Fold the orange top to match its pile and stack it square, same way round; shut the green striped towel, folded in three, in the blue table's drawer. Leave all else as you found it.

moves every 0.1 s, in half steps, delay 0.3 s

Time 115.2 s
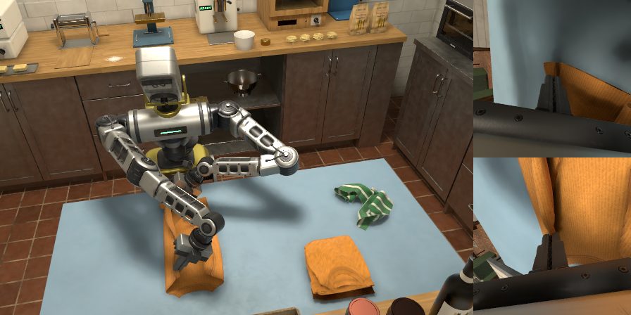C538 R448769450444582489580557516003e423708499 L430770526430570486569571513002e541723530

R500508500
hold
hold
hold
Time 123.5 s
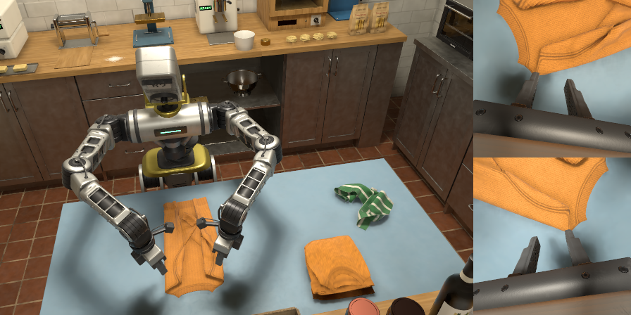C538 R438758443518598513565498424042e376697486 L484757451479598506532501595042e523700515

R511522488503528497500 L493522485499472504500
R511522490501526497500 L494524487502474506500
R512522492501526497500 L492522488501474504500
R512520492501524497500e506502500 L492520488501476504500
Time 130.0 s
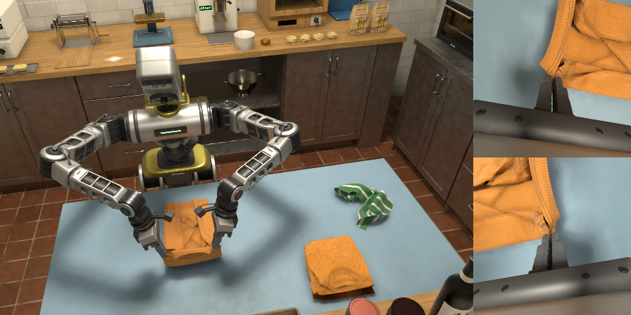C538 R439755456531595491519485403004e358689490 L478755464474594480481515597004e540696528

R493488525493500498500 L495486525493500498500
R496494514 L498492513
L499500504
hold
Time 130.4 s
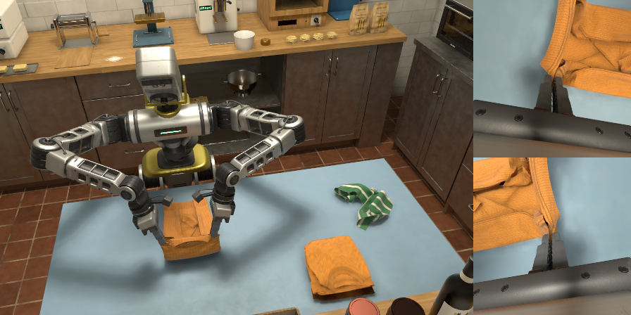C538 R438751463533593485519478404004e353683494 L477751470475593474481522596004e544692534

hold
hold
R500500500498500501500
hold
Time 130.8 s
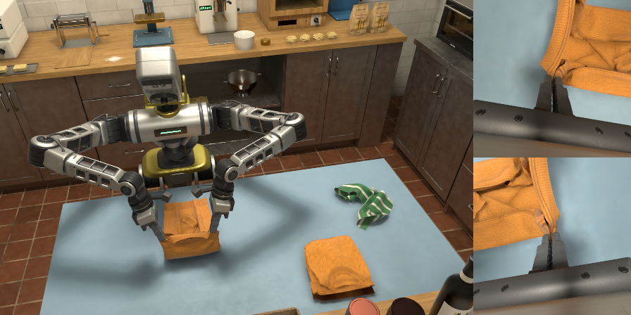C538 R437750465533593483519476405004e352682495 L477750473476593472481524595004e545691535

B495500500
B484500500
B469500500
B455500500
B446500500
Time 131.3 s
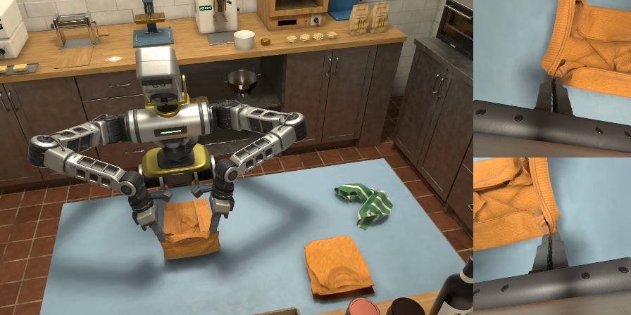C538 R437750466533593483519476405004e352682495 L476750473475593472481524595004e545691535

B444500500
B447500500
B455500500
B468500500
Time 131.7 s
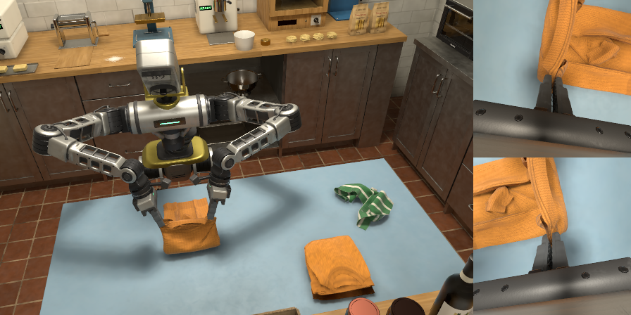C538 R434750480533593483519476405004e348682513 L474750488475593472481524595004e541691553

B483500500
hold
hold
hold
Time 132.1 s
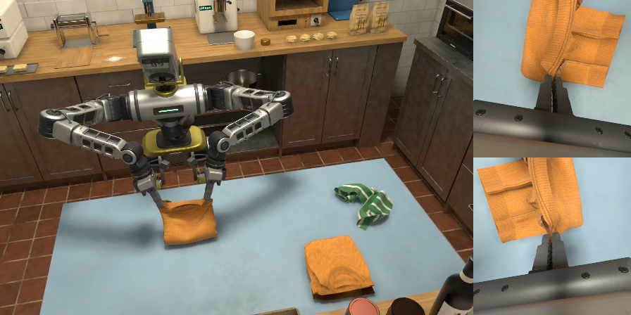C538 R430749502533593482519475405004e344682533 L469749510476593472481524595004e537691573

hold
hold
hold
hold
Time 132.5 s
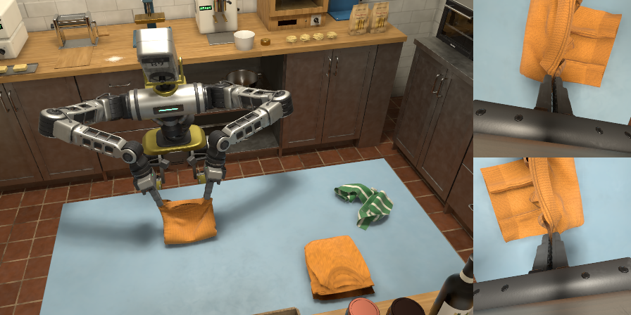C538 R430750504533593483519476405004e344682534 L469750512475593472481524595004e537691574

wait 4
R497504505496500499500 L500504506496500499500
R497508511489500497500 L498508513489500497500
R497512518486500496500 L497512518484500497500
R496514520484500497500 L497514518484500497500
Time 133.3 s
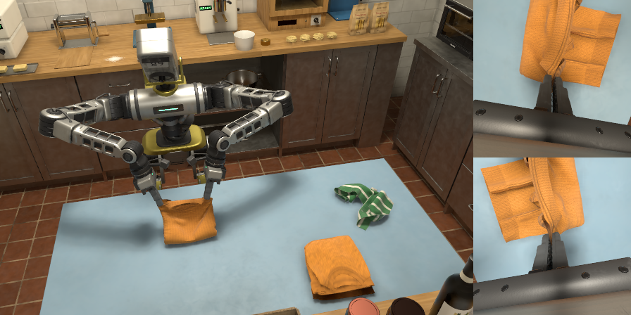C538 R430750504533593483519476405004e344682534 L469750512476593472481524595004e537691574

R496518520482500497500 L498518520484500497500
R496520520482500497500 L496520520482500495500
R496524520480500496500 L496524520480500496500
R494528521480500496500 L497528522478500497500
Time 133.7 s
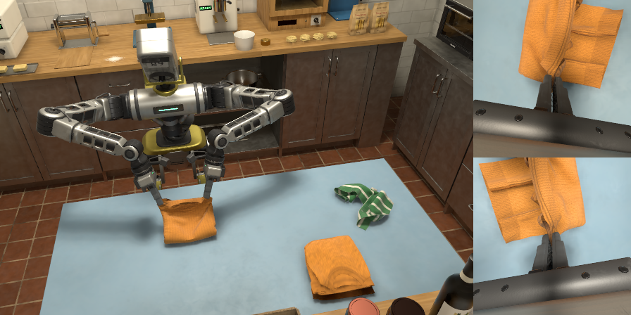C538 R429752508535590474518466408004e342682535 L468752515477590463482534592004e540692576

R496530520480500496500 L496530520478500497500
R497530518478500497500 L497530518480500496500
R497530516478500497500 L497530516480500496500
R498528513480500496500e506534487 L498528513480500496500
